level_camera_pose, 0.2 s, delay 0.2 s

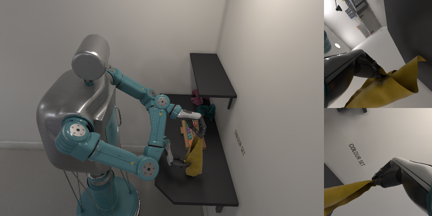R 186 639 633, 40 80 -44, 90 -43 2, 0, tips 14 47 124, 22 51 126, 3 50 127. L 150 837 618, 95 16 -26, 26 0 96, 0, tips 12 -44 125, 22 -47 125, 3 -50 126. Base. Camera 961, 2 61 79, 100 -3 0
R546660408540580456590457502000t500500500i500500500m500500500 L537709404595516474526500596000t500500500i500500500m500500500 B500500500

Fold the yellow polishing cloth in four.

R547662404536584458592460498000t507537477i495469482m503483490 L530708407592528474527500596000t510456475i495527484m503517490
